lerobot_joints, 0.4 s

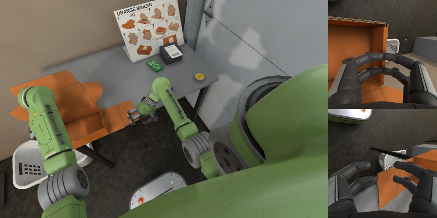R joints 3 -24 68 51 75 -117 -50, 460 -70 802, 0 59 -81, 1 81 59, 46, tips 19 -31 131, 18 31 131, -18 31 131, -18 -31 131. L joints 1 -1 59 51 23 -133 -50, 541 314 877, 1 43 -90, 1 90 43, 0, tips 19 9 129, 18 -5 130, -18 -6 130, -18 7 129. Torso joints 684. Base. Camera 90 -33 1515, 45 -24 -86, -47 -88 0
{"right_j1.pos": 2.9, "right_j2.pos": -24.4, "right_j3.pos": 67.8, "right_j4.pos": 50.6, "right_j5.pos": 75.2, "right_j6.pos": -116.5, "right_j7.pos": -50.5, "right_grip.pos": 37, "right_thumb_x.pos": 18.6, "right_thumb_y.pos": -30.8, "right_thumb_z.pos": 130.7, "right_index_x.pos": 18.4, "right_index_y.pos": 31.3, "right_index_z.pos": 130.9, "right_middle_x.pos": -18.4, "right_middle_y.pos": 31.4, "right_middle_z.pos": 131.0, "right_ring_x.pos": -18.4, "right_ring_y.pos": -31.2, "right_ring_z.pos": 130.7, "left_j1.pos": 1.3, "left_j2.pos": -1.2, "left_j3.pos": 58.7, "left_j4.pos": 50.7, "left_j5.pos": 23.1, "left_j6.pos": -133.5, "left_j7.pos": -50.1, "left_grip.pos": 0, "left_thumb_x.pos": 18.6, "left_thumb_y.pos": 8.6, "left_thumb_z.pos": 129.4, "left_index_x.pos": 18.4, "left_index_y.pos": -5.3, "left_index_z.pos": 129.9, "left_middle_x.pos": -18.4, "left_middle_y.pos": -5.9, "left_middle_z.pos": 129.9, "left_ring_x.pos": -18.4, "left_ring_y.pos": 7.3, "left_ring_z.pos": 129.2, "t1.pos": 684.3, "forward.pos": 0.0, "left.pos": 0.0, "turn_left.pos": 0.0}

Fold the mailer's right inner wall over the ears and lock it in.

{"right_j1.pos": -1.2, "right_j2.pos": -24.9, "right_j3.pos": 68.8, "right_j4.pos": 51.6, "right_j5.pos": 75.1, "right_j6.pos": -113.7, "right_j7.pos": -47.4, "right_grip.pos": 37, "right_thumb_x.pos": 18.6, "right_thumb_y.pos": -30.8, "right_thumb_z.pos": 130.7, "right_index_x.pos": 18.4, "right_index_y.pos": 31.9, "right_index_z.pos": 130.9, "right_middle_x.pos": -18.4, "right_middle_y.pos": 31.2, "right_middle_z.pos": 131.0, "right_ring_x.pos": -18.4, "right_ring_y.pos": -31.1, "right_ring_z.pos": 130.7, "left_j1.pos": 1.4, "left_j2.pos": -1.0, "left_j3.pos": 57.7, "left_j4.pos": 50.4, "left_j5.pos": 22.7, "left_j6.pos": -132.5, "left_j7.pos": -50.6, "left_grip.pos": 0, "left_thumb_x.pos": 18.6, "left_thumb_y.pos": 5.0, "left_thumb_z.pos": 129.0, "left_index_x.pos": 18.4, "left_index_y.pos": -0.8, "left_index_z.pos": 127.7, "left_middle_x.pos": -18.4, "left_middle_y.pos": -1.5, "left_middle_z.pos": 127.8, "left_ring_x.pos": -18.4, "left_ring_y.pos": 1.2, "left_ring_z.pos": 127.8, "t1.pos": 683.8, "forward.pos": 0.0, "left.pos": 0.0, "turn_left.pos": 0.0}
